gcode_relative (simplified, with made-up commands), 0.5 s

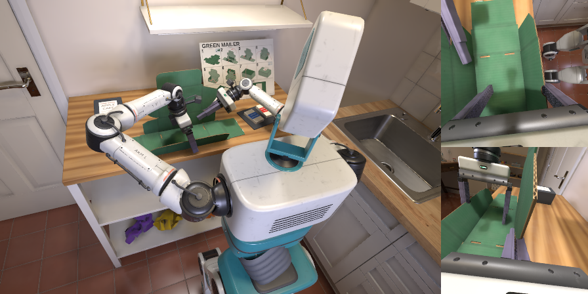R 592 82 50, -9 88 -47, 100 10 0, 3. L 476 155 20, -1 -26 -97, -99 -11 4, 122. Base. Camera -276 339 767, 65 -29 -71, -32 -94 9

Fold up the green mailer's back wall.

T1 G91 G1 X0.4 Y0.0 Z0.1 A0.0 B0.0 C0.0 S0.0
T2 G91 G1 X-22.0 Y62.0 Z19.3 A0.4 B-2.9 C-0.3 S111.5
